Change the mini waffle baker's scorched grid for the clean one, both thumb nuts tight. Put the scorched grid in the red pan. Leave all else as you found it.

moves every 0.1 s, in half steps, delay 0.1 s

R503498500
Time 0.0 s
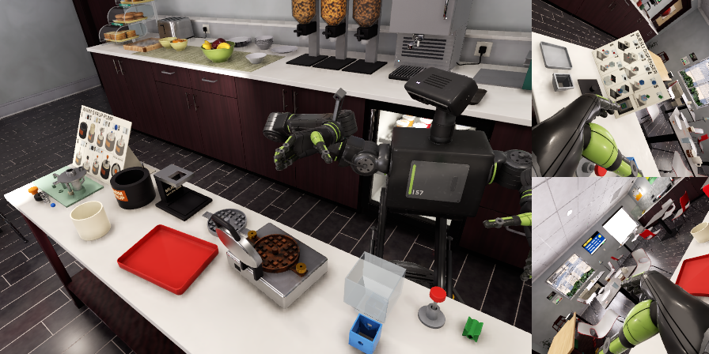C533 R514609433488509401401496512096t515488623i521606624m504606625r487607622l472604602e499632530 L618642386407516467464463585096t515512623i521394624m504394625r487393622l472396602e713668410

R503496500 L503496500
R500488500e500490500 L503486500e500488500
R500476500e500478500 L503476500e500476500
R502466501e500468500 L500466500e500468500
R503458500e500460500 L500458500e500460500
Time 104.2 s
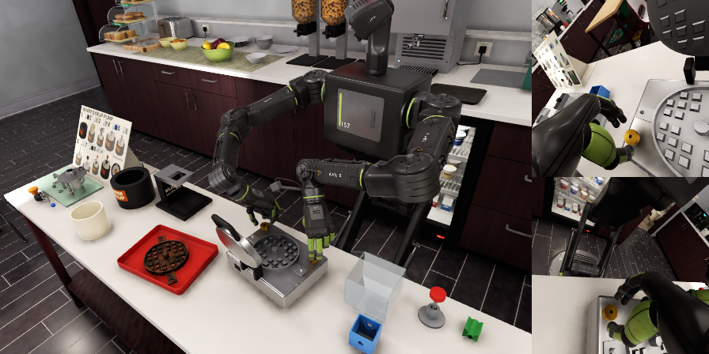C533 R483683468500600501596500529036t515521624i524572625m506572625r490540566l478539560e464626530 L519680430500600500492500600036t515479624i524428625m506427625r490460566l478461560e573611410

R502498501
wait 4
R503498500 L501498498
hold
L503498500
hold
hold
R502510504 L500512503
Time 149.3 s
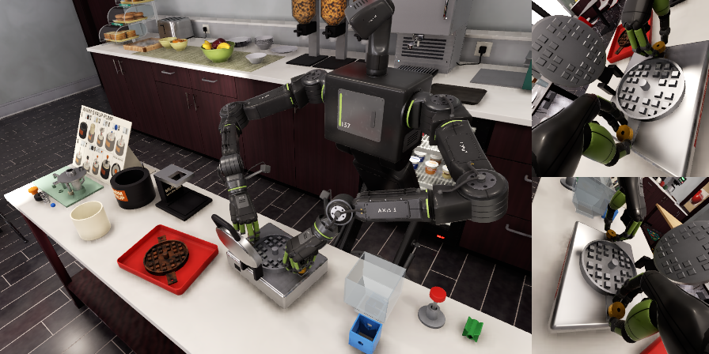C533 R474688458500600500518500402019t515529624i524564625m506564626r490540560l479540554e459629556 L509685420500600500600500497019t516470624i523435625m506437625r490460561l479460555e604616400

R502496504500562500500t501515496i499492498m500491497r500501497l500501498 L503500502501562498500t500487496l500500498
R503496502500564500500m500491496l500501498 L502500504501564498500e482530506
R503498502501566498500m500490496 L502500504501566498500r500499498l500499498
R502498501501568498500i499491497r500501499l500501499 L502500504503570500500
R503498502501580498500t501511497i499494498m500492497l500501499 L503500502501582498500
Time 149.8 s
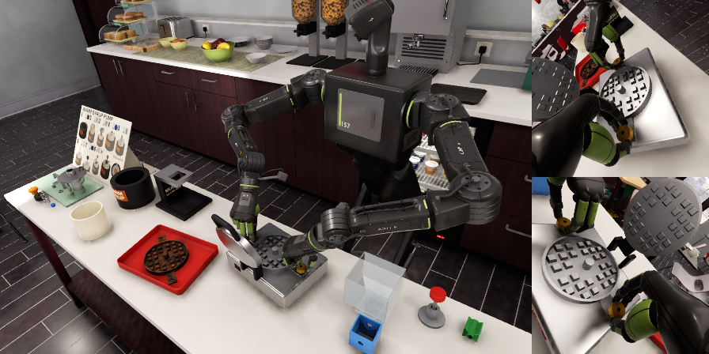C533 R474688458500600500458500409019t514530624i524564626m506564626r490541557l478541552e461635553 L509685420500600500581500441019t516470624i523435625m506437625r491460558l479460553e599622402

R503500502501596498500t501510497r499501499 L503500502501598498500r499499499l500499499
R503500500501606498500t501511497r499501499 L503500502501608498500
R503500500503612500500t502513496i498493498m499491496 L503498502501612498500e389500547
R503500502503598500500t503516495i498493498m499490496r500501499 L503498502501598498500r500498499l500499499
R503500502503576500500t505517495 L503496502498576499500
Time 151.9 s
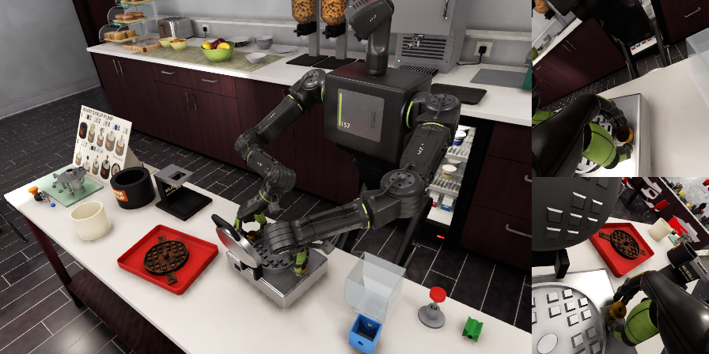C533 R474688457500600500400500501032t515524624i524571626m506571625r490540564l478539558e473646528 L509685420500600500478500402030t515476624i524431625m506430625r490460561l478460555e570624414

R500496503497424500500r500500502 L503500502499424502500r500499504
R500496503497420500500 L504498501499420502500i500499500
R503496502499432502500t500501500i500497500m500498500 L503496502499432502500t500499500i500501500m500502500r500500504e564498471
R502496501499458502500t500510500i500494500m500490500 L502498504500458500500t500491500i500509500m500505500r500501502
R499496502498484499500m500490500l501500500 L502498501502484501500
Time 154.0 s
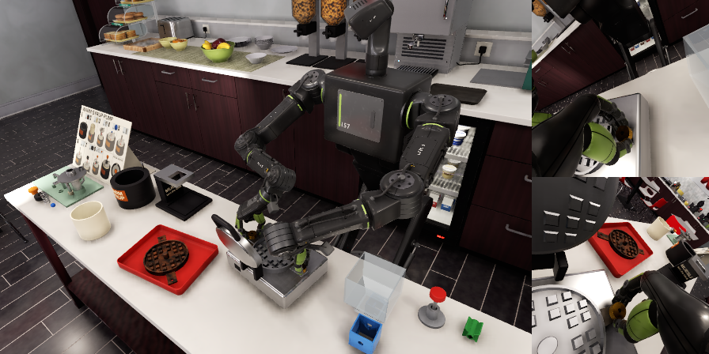C533 R474687457500600500400500508017t507531623i524562625m507564626r490541557l479541552e474647527 L509685420500600501471501404018t517469624i524436625m506436625r490459557l479460552e568624415

R502500504 Lt500475491i498514495m500512495
Rt516530488r500501499 Lt500489497i499506498m500505498
Lt500501500i500499500m500499500l500501501
Rt516530488i497486495r500501499 Lt500503500i500497500m500497500
Rm500487494 L502496501t500504500i500495500m500495500
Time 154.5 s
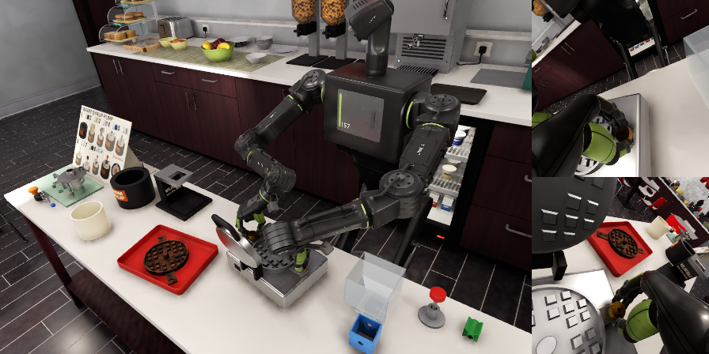C533 R474687457500600500400500509016t510531623i525563625m505562625r490542556l478542551e474647527 L509685420500600500471500404020t517470624i524436625m505436625r490458556l478459551e568624415

Lt500503500m500496500
Rt515529488i496484494 Li500497500
Lt499502500r500501504l501500502
Lt499502500i500499500m501499500l501500503
L502500501500490500500r500501507l501501503
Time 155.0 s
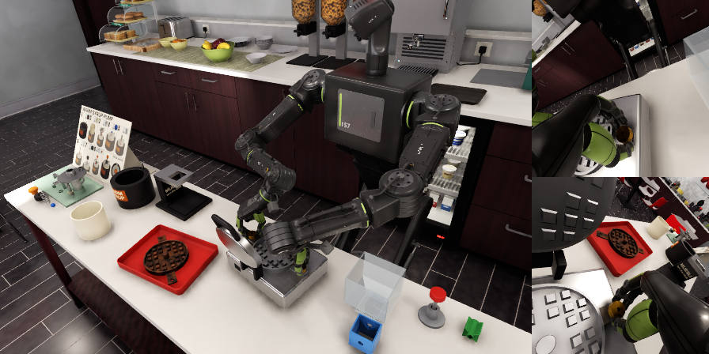C533 R474687458500600500400500509016t511532623i524564625m504561624r490543556l478542551e474647527 L509685420500600500471500404029t516475624i524430625m505430625r490459558l478460553e568624415

Rt516529487i497483494m501488495 L502500501499476502500l501502503e518496487
L503500502499448502500t499501500r500501505l501502503
L504500501499416502500r500500502
L504500501500410500500r500500502l500500502e591506460
L503498500502422501500t500498500i500502500m500502500l500499502
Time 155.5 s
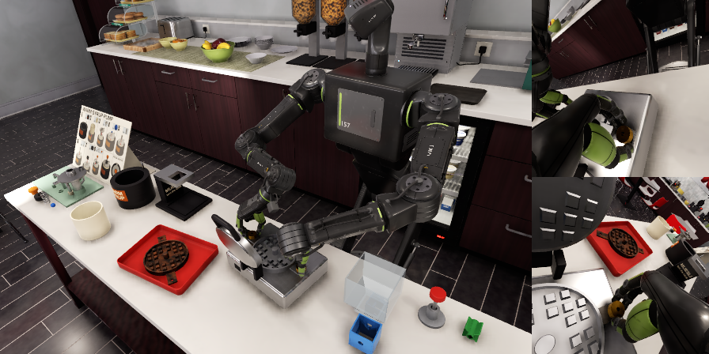C533 R474687458500600500400500509016t512532623i526564625m505561624r490543556l478542551e474647527 L509685420500600499519499402031t515476624i524430625m506430625r490460565l479462558e584625407

Rt516529487i495482493 L502498501500452503500t500490500i500510500m500505500
L500498503499482502500i500507500
L500498503500496500500t500496500m500505500
Lm500502499
Lt501486496i498507498m500507498r500500498l500500499
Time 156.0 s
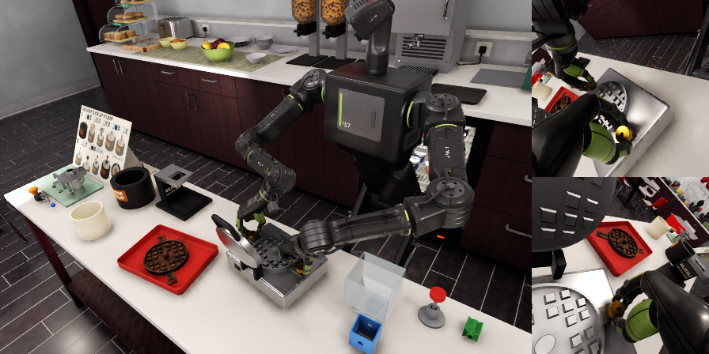C533 R474687458500600500400500509016t512531623i524564625m505561624r490543556l478542551e474647527 L509685420500600500547500412022t515472625i524436626m506434626r490460566l479461559e590625405

Rt517530487 Lt502474491i498512496m499511495r500500497l501500497
Lt503469488i497515495m499514494
L500498500t503471488i498514495r500500497l501499497
L500498500500512500500t504470488i498515495m500515494r500500497l501499497
L499498502500530500500
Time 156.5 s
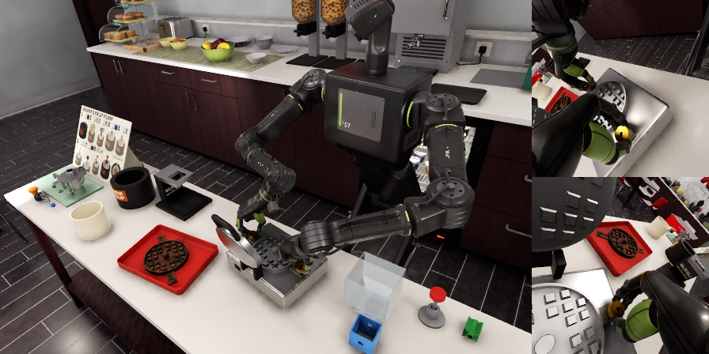C533 R474687458500600500400500509016t512531624i524565625m505561624r490543556l478542551e474647527 L509685420500600500546500411018t515469624i524438625m506435625r490460562l479461556e590625405

L499498502500558500500t503471488i497515495r500500497l500500498
L500496500500586500500l500500498e410492536
L500496500501588498500
L499496502501572498500t498471487r500499497l500499498
L502494501498546499500
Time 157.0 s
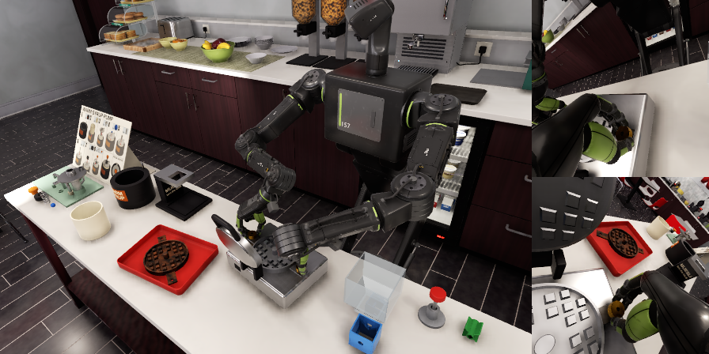C533 R474687458500600500400500508016t512531624i524564625m505560624r490543556l478542551e474647527 L509685420500600501484501401016t521469624i524437626m506437625r490460559l479460553e573625412

Lt494471488i498516494m499511495
L503494500500504500500
Lt493472488r500498499l500499499
Rt516528489i496482494m500491496 Lt495475490i498514495r500499499
Rt508513497i498492498m500496499 Lt497488496i499506498m501505498
Rt500499500i500501500m500501500 Lt500501500i500499500m500499500r500501501l500501501
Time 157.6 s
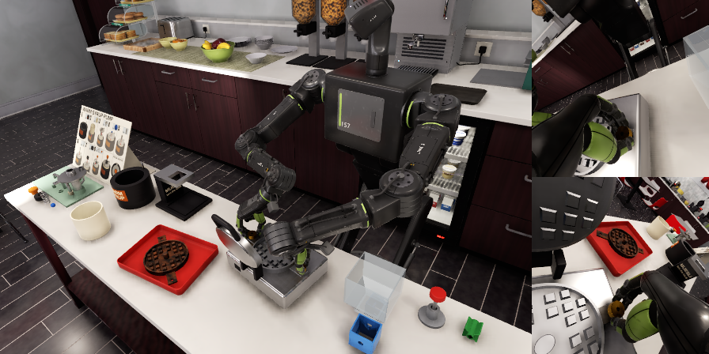C533 R474687458500600500400500508016t512531624i524565626m505561624r490543556l478542551e474647527 L509685420500600500471500404016t521468624i525437626m505437625r490458556l478458551e568624415

Rt500498500i500503500m500502500 Lt500503500i499497500m500497500r500501501
Rt501496500i500505500m500504500 L502496501t500504500i499496500m500496500
R502500497500500500500t503489500i500511500m500512500r500498502l500499501 Lt497512500i499489500m500489500r500501502l500500502
Rt504488500i500509500m501514500r500498506l501498505 Lt495511500m501490500r500501504l500500503
R502496501t503492500i500504500m501512500r500499505l500499504 Lt495508500i500493499m501494500l501501503
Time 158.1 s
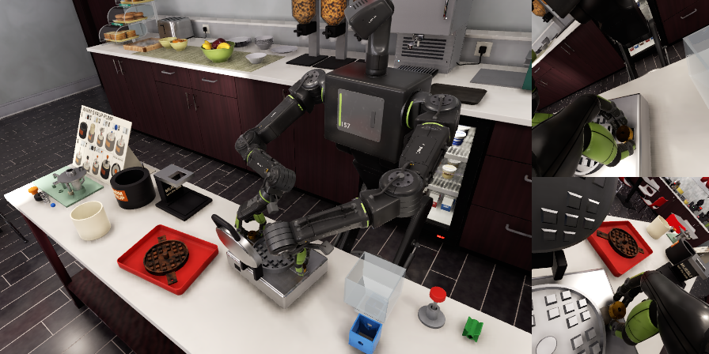C533 R474688457500600500400500509033t513523624i524573626m505569625r490541557l478541551e474647527 L509685420500600500471500404032t520476624i524429626m505429625r490459558l478459553e568624415

Rt501498500m501504500r500499503l500499503 Lt496502500i500499499r500500506l501502504
Rm500499501r500500505l500500502
Rt500502501 Ll501501503
R502490501t500501500m500498500r500500504e495490496 L502480501r500500502
R502480501t500501500r500500502l500500502e491482495 L503456500l500500502
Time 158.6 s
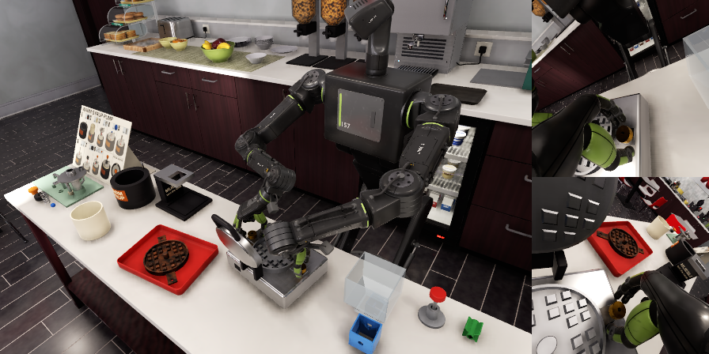C533 R474687457500600500400500509040t515519624i524574626m506575626r490540565l478540556e474646527 L509684420500600500470500404040t515481624i524426625m506425625r490460565l479461558e568623415

R500470503e487472494 L507452498500484500500
R500466503e482462493 L512464494500460500500
R496462505500496500500l501500501e477456500 L513472490499440502500e563488463
R494462508500490500500e474454510 L514474488499430502500e577488461
R488458516500486500500l501500501e468444521 L517474488500424500500e583490466
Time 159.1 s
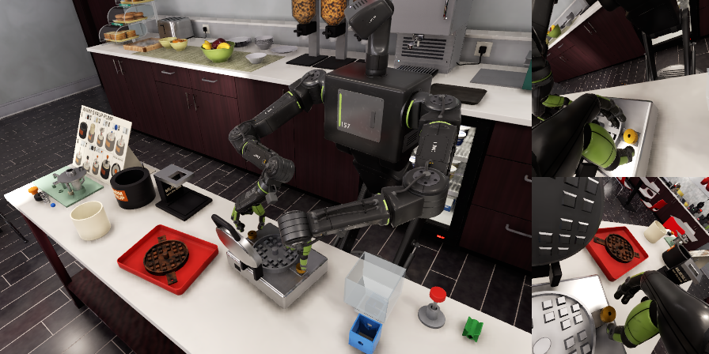C533 R473678458500600500400500505040t515519624i524574626m506574625r490540566l479540558e468636527 L511674417500600500511500401040t515481624i524426625m506425625r490460566l479461559e583619406

R480454522500482500500e465434531 L517474488500422500500e588490470
R476450527500478500500l500499501e465434541 L517472488499424502500e584486478
R477452533498478499500e471448549 L519474489499424502500e585482483
R477458535494480498500 L520476488499422502500e581478488
R479464537490482497500 L523476487502422501500e575476493
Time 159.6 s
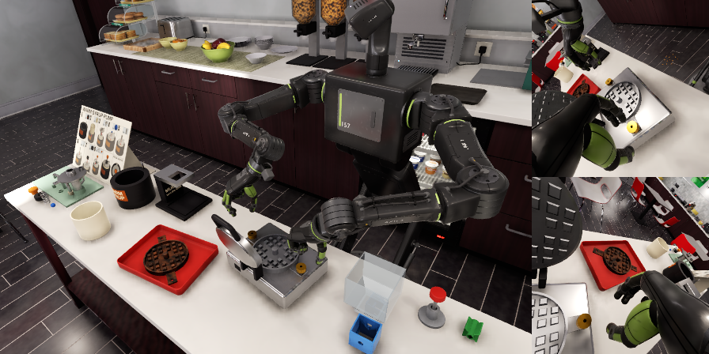C533 R467666466500600498401500486040t515519624i524574626m506574625r490540566l479539560e460621540 L516667413500600499576499434040t515481624i524426625m506425625r490460566l479461559e607614400

R483472538479484494500 L526478487509426502500e571480498
R484478536469488491500 L528480487519428505500e570488502
R486484537465490490500 L531482487528432510500e576498507
R486484537465490490500e508512609 L534482486534434515500e578502514
R486486537465490490500e517510611 L537486486539434516500e579502517
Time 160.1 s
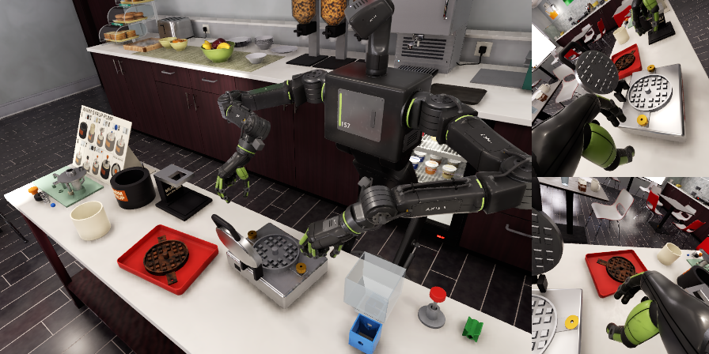C533 R463661474510596472404503474040t515519624i524574626m506574625r490540566l479539560e458622567 L524662410489598518599512497040t515481624i524426625m506425625r490460566l479461559e628611401

R487488538465490490500e523496616 L540488488539436516500
R486488540465490490500 L540488488539436516500
R485490542465490490500 L542490490539434516500
R487490538466490491500 L542492490539436516500
R489490533469490491500 L540490491539440516500
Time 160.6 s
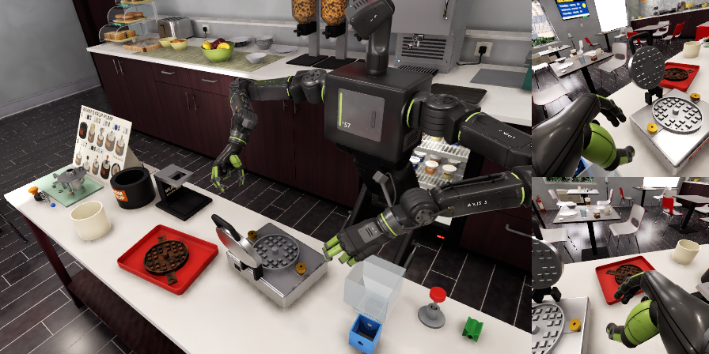C533 R460658484523580445407502464040t515519624i524574626m506574625r490540566l479539560e467618596 L534659407457583535579515560040t515481624i524426625m506425625r490460566l479461559e649611409

R492492527473492492500 L537490491536442513500
R493494522479494494500 L535490492533444513500
R495494516485496496500 L528492494527456511500
R497496513490498497500 L518494497517472508500
R499498507494498498500 L508496499508486503500e509506507
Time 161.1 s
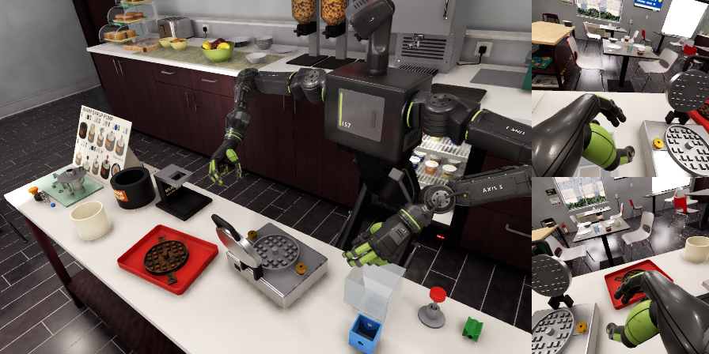C533 R458656488530568434409500459040t515519624i524574626m506574625r490540566l479539560e473614605 L541656405434568533546502589040t515481624i524426625m506425625r490460566l479461559e658611414

L503498500
hold
hold
hold
hold
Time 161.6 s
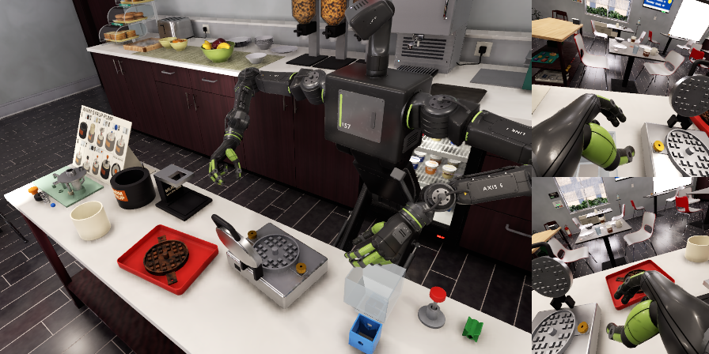C533 R458656489531567433409500458040t515519624i524574626m506574625r490540566l479539560e474614607 L541656405433567531543500590040t515481624i524426625m506425625r490460566l479461559e659612415

hold
hold
hold
hold
hold
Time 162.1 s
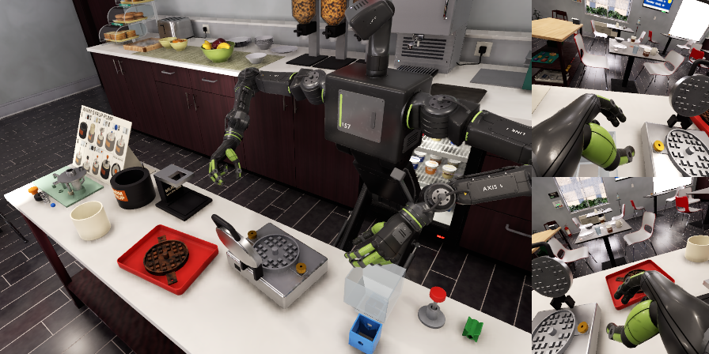C533 R458656489531567433409500458040t515519624i524574626m506574625r490540566l479539560e473614607 L541656405433567531543500590040t515481624i524426625m506425625r490460566l479461559e659612415

done
